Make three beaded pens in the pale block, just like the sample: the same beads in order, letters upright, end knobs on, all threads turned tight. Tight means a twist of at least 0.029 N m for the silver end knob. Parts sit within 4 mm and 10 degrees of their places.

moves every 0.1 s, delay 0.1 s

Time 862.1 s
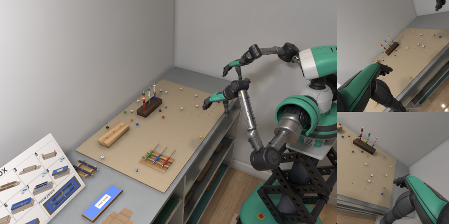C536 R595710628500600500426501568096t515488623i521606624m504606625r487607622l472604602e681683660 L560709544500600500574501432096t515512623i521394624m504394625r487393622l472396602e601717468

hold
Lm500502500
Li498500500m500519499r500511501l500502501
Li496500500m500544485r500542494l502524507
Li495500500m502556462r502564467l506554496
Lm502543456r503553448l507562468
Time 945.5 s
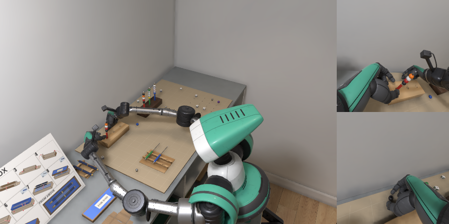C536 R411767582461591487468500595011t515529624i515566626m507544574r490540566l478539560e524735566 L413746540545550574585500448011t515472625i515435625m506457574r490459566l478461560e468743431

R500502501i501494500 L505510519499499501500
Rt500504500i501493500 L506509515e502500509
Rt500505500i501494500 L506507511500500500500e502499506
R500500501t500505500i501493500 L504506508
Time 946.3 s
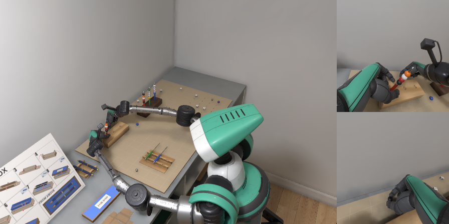C536 R411764583462591487468500595004t515531625i516556627m506544574r490540566l478539559e523733566 L415752550545550574585500448011t515472625i515435625m506457574r490459566l478461560e470743438

R506456484m500500497r500500497l501501497
R507453482t501506499m500500497r500501498
R508452479t501505499i501495499r500501498
R509452477
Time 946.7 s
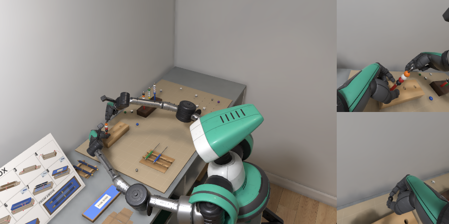C536 R414746577461591487468500595004t515531625i516557625m507544570r490540562l479540556e524725565 L416751549545550574585500448011t515472625i515435625m506457574r490459566l478461560e470743438

R511457473
R513464468e502481494
R513476466
R512486468
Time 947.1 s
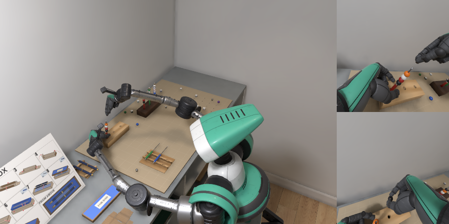C536 R418727565461591487468500595004t515531625i516557626m507544568r490541561l479540555e524716562 L416751549545550574585500448011t515472625i515435625m506457574r490459566l478461560e470743438

R510495474t500506498i501494498m500500499r500501499l500500499
R507498482t500507498i501493498 L500500500
R504500491m500500498r500501498
Rt501506499i501494499m500500499r500500499
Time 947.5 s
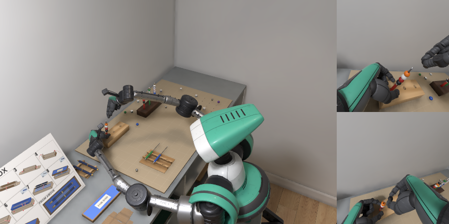C536 R423724553461591487468500595004t515531624i516556626m507544568r490541560l479540555e524715561 L416751549545550574585500448011t515472625i515435625m506457574r490459566l478461560e471743438

hold
Ri501494498m500500501r500500501
hold
hold
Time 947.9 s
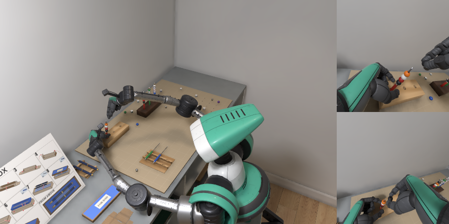C536 R423724553461591487468500595004t516531625i517556626m507544567r490541560l479540554e524715561 L416751549545550574585500448011t515472625i515435625m506457574r490459566l478461560e471743438

R495503498497500500500
R490507497494500501500
R491510497495500501500
R495510499497500501500
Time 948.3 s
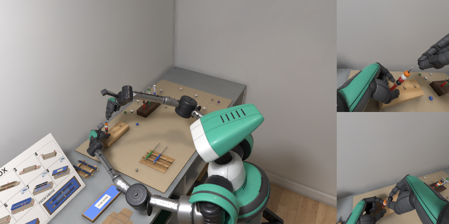C536 R421725552461591484468503595004t516531625i517556626m507544568r490542560l479540554e523716560 L416751549545550574586500448011t515472625i515435625m506457574r490459566l478461560e471743438

R497508500
R499508500
R500510499
R499510499
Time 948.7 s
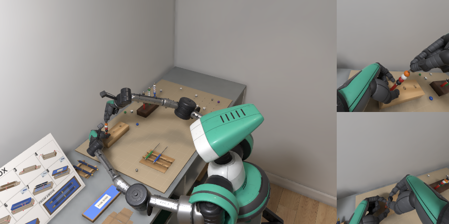C536 R419729551460590480468506594004t516531625i517556626m507544568r490542560l479540554e522718561 L416751549545550574585500448011t515472625i515435625m506457574r490459566l478461560e471743438

R499506500
hold
hold
hold
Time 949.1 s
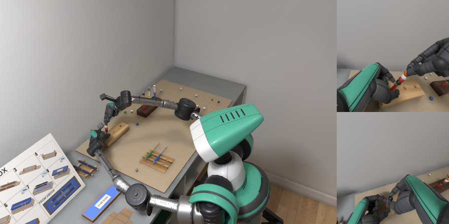C536 R418732551460590481468506594004t516531625i517556626m507544568r490542560l479540554e522719561 L416751549545550574585500448011t515472625i515435625m506457574r490459566l478461560e471743438

Re503493501
Re505485501
Re508481501
Re507480500
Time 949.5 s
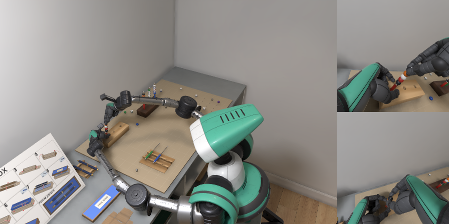C536 R418733551460590481468506594004t516531625i517556626m507544568r490542560l479540554e523716561 L416751549545550574585500448011t515472625i515435625m506457574r490459566l478461560e470743438

Re508479497
Re507480496
Re506482495
R500499499e505482493
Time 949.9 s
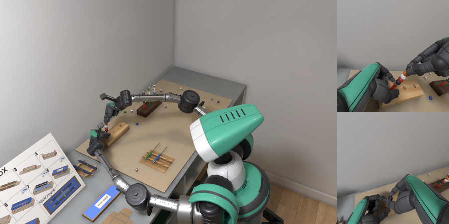C536 R419733551460590481468506594004t516531625i517556626m507544568r490542560l479540554e527708560 L416751549545550574585500448011t515472625i515435625m506457574r490459566l478461560e470743438

Re504486494
hold
hold
hold
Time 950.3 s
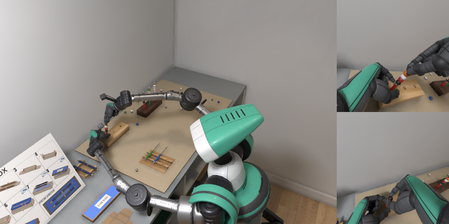C536 R419732551460590481468506594004t516531625i517556626m507544568r490542560l479540554e528702558 L416751549545550574585500448011t515472625i515435625m506457574r490459566l478461560e470743438

hold
R501499500t501505499i500496499
Rt500502500i500498500
Rt500499500i500501500
hold
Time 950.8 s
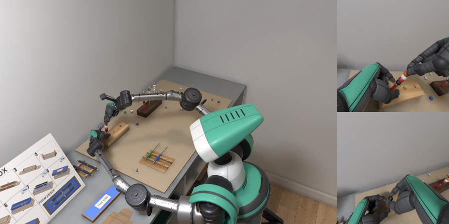C536 R419732551460590481468506594004t516531625i516557626m507544568r490542560l479540554e528702559 L416751549545550574585500448011t515472625i515435625m506457574r490459566l478461560e470743438

Rt500498500i500502500
R502499500t500498500i500503500
R508497502t500495500i499506500m500500501l500500501
R516493505t500496499i499507499m500500502r500500502l500500502
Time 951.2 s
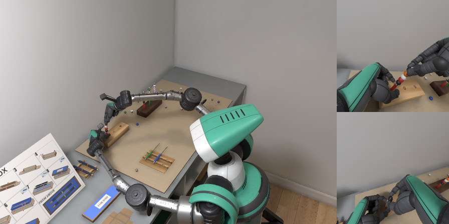C536 R419732551460590481468506594007t516529625i516559626m507544568r490542560l479540554e528702559 L416751549545550574585500448011t515472625i515435625m506457574r490459566l478461560e470743438

R522486506500498500500t500499499
R524483502499495500500t499502499m500500502r500500503l500500502
R522493493499490501500t500502500m500500502l500500502
R518506484499485502500m500500502r500500502e521502520
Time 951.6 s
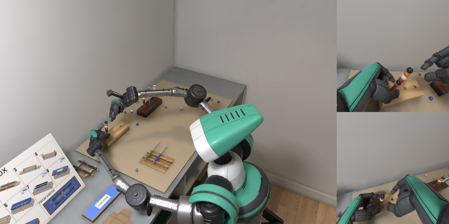C536 R427727553461590479465506593013t515527624i515565625m507544570r490542562l478540556e536700565 L416751549545550574585500448011t515472625i515435625m506457574r490459566l478461560e470743438

R516514480498483502500m500500502r500500502l500500502
R516515480498482501500m499500502
R515515480498482501500r500499501
R515514479498482502500m500500502l501499501
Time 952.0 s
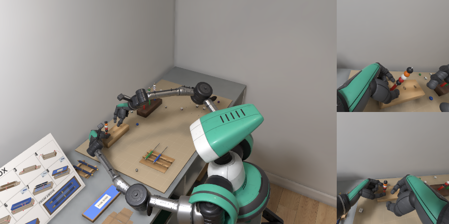C536 R435732545465588468443507582012t515528624i515566625m507544572r490541565l478540559e544703574 L416751549545550574585500448011t515472625i515435625m506457574r490459566l478461560e470743438

R515514479498482502500r500499501
R515515480498482502500
R515515479498482502500e512511511
R515515479498482502500e510510509
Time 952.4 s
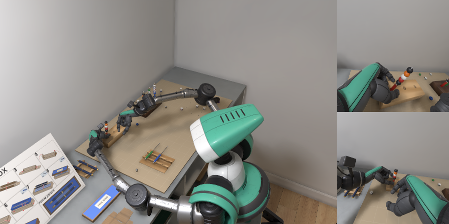C536 R441738535472586457423506563012t515528624i515566625m507544574r490540566l479539560e550709580 L416751549545550574585500448011t515472625i515435625m506457574r490459566l478461560e470743438

R515514479498482502500
R515514479498482501500
R515515480498482501500
R515515480498482502500
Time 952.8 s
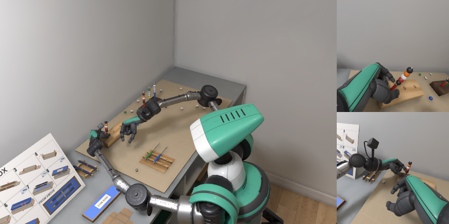C536 R448745526483584449409505540012t515528624i515566625m507544574r490540566l479539560e553714584 L416751549545550574585500448011t515472625i515435625m506457574r490459566l478461560e470743438

R515515479498482502500
R515514479498482502500
R514514479498482502500
R514514480498483502500
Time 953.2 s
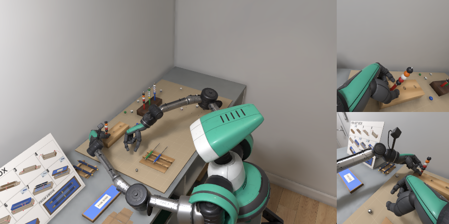C536 R455751516495583444401503514012t515528624i515566625m507544574r490540566l479539560e555720586 L416751549545550574585500448011t515472625i515435625m506457574r490459566l478461560e470743438

R512512482498485501500e498508501
R510510485499488501500
R508508488499491501500
R506505491499493501500
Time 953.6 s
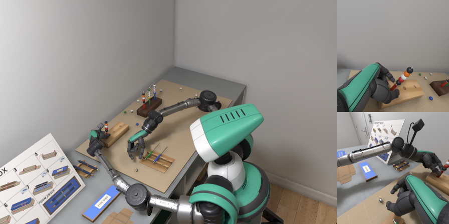C536 R461757508506581442400501491012t515528624i515566625m507544574r490540566l479539560e553724586 L416751549545550574585500448011t515472625i515435625m506457574r490459566l478461560e470743438

R503502496
R501500499500499500500
hold
hold
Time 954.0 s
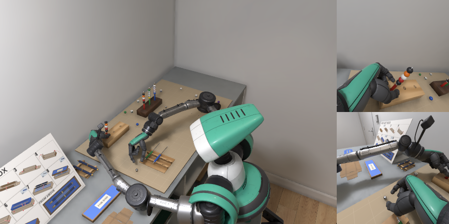C536 R463758506509581442401500485012t515528624i515566625m507544574r490540566l479539560e553725586 L416751549545550574585500448011t515472625i515435625m506457574r490459566l478461560e470743438

hold
R499505492 Lt500494500i500504500
R497511485
R497514484 Lt500494500i500504500
R498515488 Lt500495500i500505500
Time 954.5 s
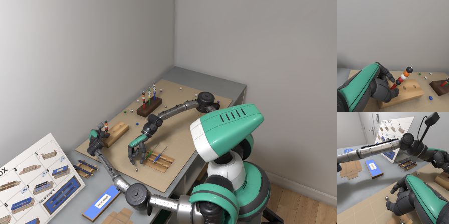C536 R462760503509581442401500485012t515528624i515566625m507544574r490540566l479539560e551726586 L416751549545550574585500448006t515468625i515437625m506457574r490459566l478461560e470743438

R500514493 Lt500495500
R501510496 Lt500495500i501505500
R501505498 Lt500495500i501505500
Lt500495498i501506498
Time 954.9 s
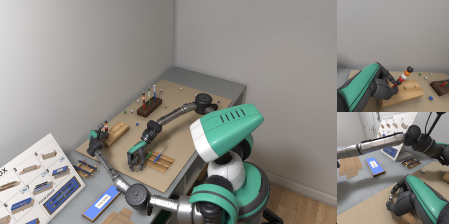C536 R462766499509581442401500485012t515528624i515566625m507544574r490540566l479539560e548727585 L416751549545550574585500448000t515463625i516441626m506457574r490459566l478461560e470743438

R500500500 L500500500t501487495i502513495m500500497r500500497l501500498
L499500500t502479491i503520491
Rt499501500 L498500499t503477490i504521491m500500497r500500497l501500497
Lt503477490i504522490m500500497r500500497l501500497
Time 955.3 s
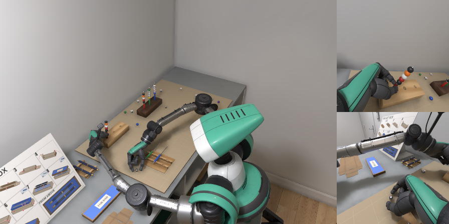C536 R462767499509581442401500485012t516528624i515566625m507544574r490540566l479539560e548727585 L415751549545550574585500448000t515461624i516443625m506457572r490459564l479461558e471743439

Lt503477490m500500497
Lt503477490i505523490m500500497r500500497l500500498
Li504523489m500500497r500500497l500500498
Lt503476490i504524489m500500497l500500498
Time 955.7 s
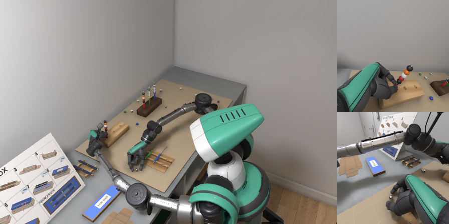C536 R462767499509581442401500485012t515528624i515566625m507544574r490540566l479539560e548727585 L415751549545550574585500448000t515460624i517444625m506456569r490460561l479461555e471743439

Lt502482492i503518492
Lt501494498i501506498m500500501r500500501l500500501
Lt500501500i500499500
Lt500501500i500498500
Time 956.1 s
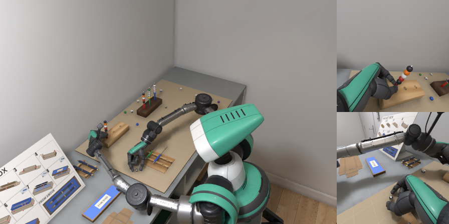C536 R462767499509581442401500485012t515528624i515566625m507544574r490540566l479539560e548727585 L415751549545550574585500448000t515461624i516444625m506456567r490460559l479461554e471743439

Rt498501500 Lt500501500i500498500
Lt500502500i499498500
Lt500506500i499495500m500500501r500500501l500500501
Lt500509500i499493500m500500502r500500502l500500502
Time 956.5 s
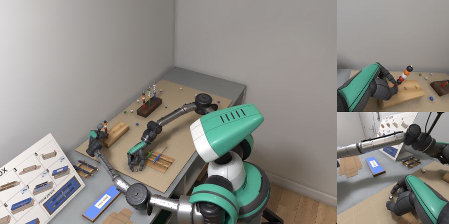C536 R462767499509581442401500485012t515528625i515566625m507544574r490540566l479539560e548727585 L415751549545550574585500448000t515463624i516441625m506456568r490460560l479461555e471743439

Lt500507500i499495500m500500502r500499503l500500503
Li500497500m500500502r500499503
Lm500500502r500500502
Rt498501499 Lm500500502r500500502l500500502
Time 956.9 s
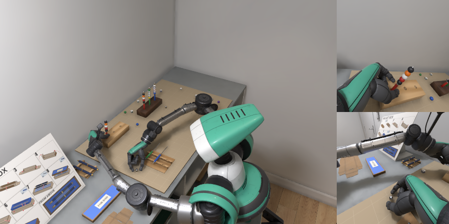C536 R462767499509581442401500485012t515528625i515566625m507544574r490540566l479539560e548727585 L415751549545550574585500448011t515471624i515435625m506456571r490459563l478461557e471743439

Lm500500502
Lm500500502r500500502
Ll501500501
hold
L501500501m500500501
L501500502
L501500502
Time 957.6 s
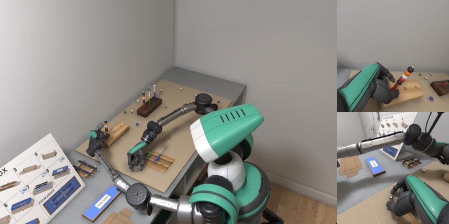C536 R462767499509581442401500485012t515528624i515566625m507544574r490540566l479539560e548727585 L415752549545550574585500448011t515472624i515434625m506456574r490459566l479461560e471743439

hold
Rt498501500
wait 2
Lt500495500i500505500
Rt499501500 L501499500499500501500
Li500505500
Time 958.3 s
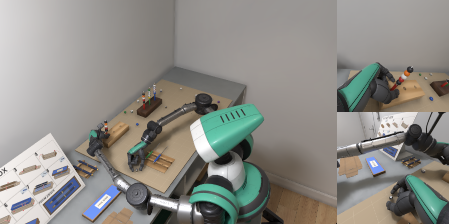C536 R462767499509581442401500485011t515528624i515566625m507544574r490540566l479539560e548727585 L415752550545550574585500448010t515471624i515435625m506456574r490459566l479461560e471743439

L500500499500500500500t500496500i501505500
Lt500496500i501505500
Lt500496500i501505500
Lt500496500i500506500
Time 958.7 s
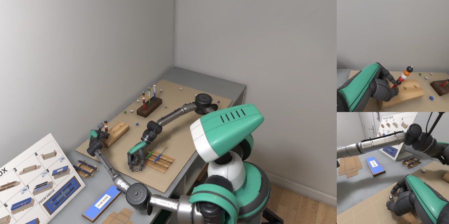C536 R462767499509581442401500485011t515529624i515566625m507544574r490540566l479539560e548727585 L416752550545551574585500448001t515465624i516442626m506456574r490459566l479461560e471743439

L499500499t500495498i500506498
Lt501486495i502515494m500500497r500500497l500500498
Rt499500500 L499500500t503477490i505522489l500500497
L499500500t503475489i505523488m500500497l501500497
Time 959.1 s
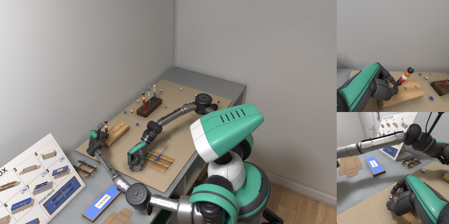C536 R462767499509581442401500485011t515529624i515566625m507544574r490540566l479539560e548727585 L415752549545551574585500448000t515464624i516445626m506456574r490459566l479461560e471743439

Lt503475489i505523488m500500497r500500497l501500497
Li505523489m500500497
Lm500500497r500500497l500500498
Lt502482493i503518492
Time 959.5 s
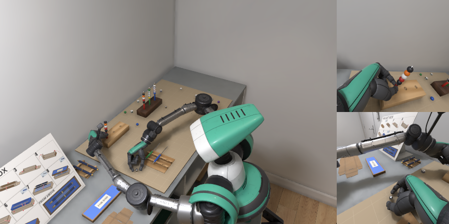C536 R462767499509581442401500485011t515528624i515566625m507544574r490540566l479539560e548727585 L415752549545551574585500448000t515462624i516446625m506456570r491460562l479461556e471743439

Lt500494498i501506498m500500501r500500501l501500500
L500500500499500500500t500501500i499500500l500500501
Lt500505501i494496500
L501500500500500500500t501510502i498491501m500500503r500500502l500500502
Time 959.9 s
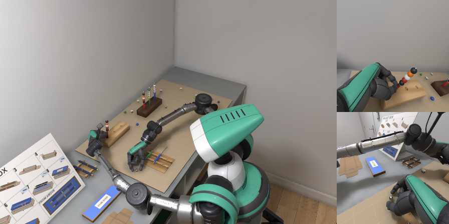C536 R462767499509581442401500485011t515528624i515566625m507544574r490540566l479539560e548727585 L415752549545551573585500448000t514459622i519448624m506456569r491460562l480461555e471742439

Lt501512501i498489500m500500503
Lr500500502l500500502
Lt500505500m500500502r499500502l500500502
Lt500501500
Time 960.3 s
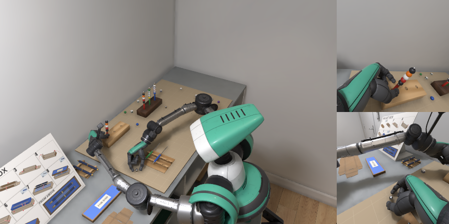C536 R462767499509581442401500485011t515528624i515566625m507544574r490540566l479539560e548727585 L415752549545551573585500448010t515471624i516437625m506456572r491460564l479461557e471742439

L500499500r500500502l500500502
Lm500500501r500500501l500500501
hold
L503500502
L505500503
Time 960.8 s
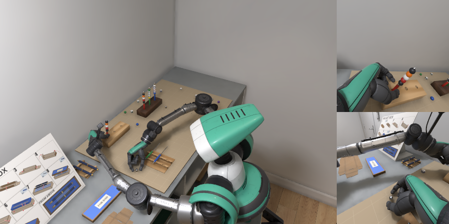C536 R462767499509581442401500485011t515528624i515566625m507544574r490540566l479539560e548727585 L415752549545551573585500448012t515472624i516435625m507456574r490460566l479461560e471742439

L504500502
hold
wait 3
Rt499499500 Lt500496500i500503500
L500499500499500501500
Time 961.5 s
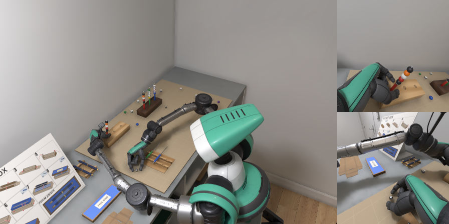C536 R462767499509581442401500485011t515528624i515566625m507544574r490540566l479539560e548727585 L416752550545551573585500448012t515472624i516435625m507456574r490460566l479461560e471743439

Lt500496500
L500500500500500500500t500496500i500503500
L500500500i500503500
Lt499496500i500503500
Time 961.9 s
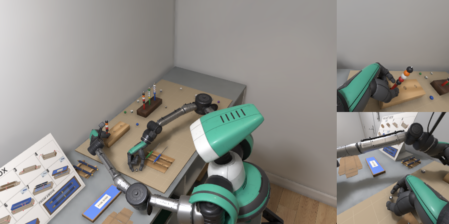C536 R462767499509581442401500485012t515528624i515566625m507544574r490540566l479539560e548727585 L416752550544552573586500448006t515467624i516438625m507456574r490460566l479461560e471742439

L499499500t499496500i500504500
L498500499
L498500499t500496500i500504500
L498501499t501496499i501504499
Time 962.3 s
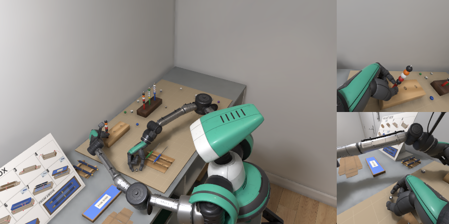C536 R462767499509581442401500485012t515528624i515566625m507544574r490540566l479539560e548727585 L416752550544552573585500448000t515464624i516441625m507456574r490460566l479461560e471742439

L499500499t501487495i502513495m500500497r500500498l500500498
Lt503478490i504521490r500500497l501500497
Lt502476489i504522489m500500497
L500500500t503476490i504522490m500500497r500500497l501499497
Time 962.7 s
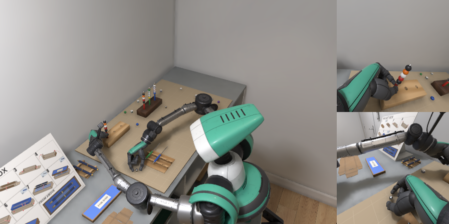C536 R462767499509581442401500485012t515528624i515566625m507544574r490540566l479539560e548727585 L415752550544552573585500448000t515462624i516444625m507456572r490460564l479461558e471742440

Lt502485494i502514494m500500497r500500497
Rt499500501 Lt502489496i501510496r500500498l500500498
Lt502496498i500505497m500501500r500499500l501500500
Lt501507501i498495500m500500503r500500502l500500502
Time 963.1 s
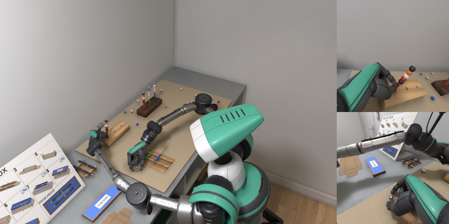C536 R461767499509581442401500485012t515528624i515566625m507544574r490540566l479539560e548727585 L415752549544552573586500448000t515457622i519448624m507456569r490460561l479460555e471742440

Lt501514502i498488502m500500505l500500502
Rt499499500 Lt500516503i497487503r500500502
Lt500514502i498491502r500500502l500500502
Rt499499499 Lt500505500r500500502
